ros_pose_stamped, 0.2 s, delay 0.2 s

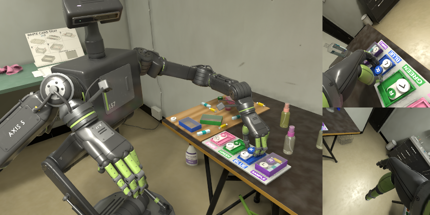R 380 -328 249, 0 0 -100, 100 0 0, 96, tips 15 -12 123, 21 106 124, 4 106 125, -13 107 122, -28 104 102. L 543 192 33, 0 1 -100, -83 56 1, 34, tips 15 -23 124, 24 -72 125, 7 -71 125, -10 -40 65, -22 -40 58. Base. Camera 709 -628 620, -51 74 -44, 84 53 -8
right_pose: {position: {x: 0.3804, y: -0.3279, z: 0.2486}, orientation: {x: -0.707, y: -0.707, z: 0.000, w: 0.001}}
right_gripper: {position: 0.0960}
right_thumb: {thumb_x: 0.0149, thumb_y: -0.0120, thumb_z: 0.1231}
right_index: {index_x: 0.0211, index_y: 0.1056, index_z: 0.1242}
right_middle: {middle_x: 0.0039, middle_y: 0.1063, middle_z: 0.1253}
right_ring: {ring_x: -0.0126, ring_y: 0.1067, ring_z: 0.1216}
right_little: {little_x: -0.0282, little_y: 0.1043, little_z: 0.1022}
left_pose: {position: {x: 0.5431, y: 0.1919, z: 0.0331}, orientation: {x: -0.470, y: 0.883, z: 0.004, w: 0.001}}
left_gripper: {position: 0.0336}
left_thumb: {thumb_x: 0.0149, thumb_y: -0.0225, thumb_z: 0.1243}
left_index: {index_x: 0.0241, index_y: -0.0716, index_z: 0.1252}
left_middle: {middle_x: 0.0065, middle_y: -0.0707, middle_z: 0.1251}
left_ring: {ring_x: -0.0099, ring_y: -0.0399, ring_z: 0.0652}
left_little: {little_x: -0.0220, little_y: -0.0400, little_z: 0.0581}
base: {forward: 0.0000, left: 0.0000, turn_left: 0.000}

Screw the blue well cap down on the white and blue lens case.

right_pose: {position: {x: 0.3807, y: -0.3279, z: 0.2485}, orientation: {x: -0.707, y: -0.707, z: 0.000, w: 0.002}}
left_pose: {position: {x: 0.5434, y: 0.1917, z: 0.0330}, orientation: {x: -0.781, y: 0.625, z: 0.000, w: 0.001}}
left_gripper: {position: 0.0334}
left_thumb: {thumb_x: 0.0148, thumb_y: -0.0227, thumb_z: 0.1243}
left_index: {index_x: 0.0240, index_y: -0.0712, index_z: 0.1252}
left_middle: {middle_x: 0.0065, middle_y: -0.0701, middle_z: 0.1251}
left_ring: {ring_x: -0.0099, ring_y: -0.0398, ring_z: 0.0653}
left_little: {little_x: -0.0215, little_y: -0.0389, little_z: 0.0597}
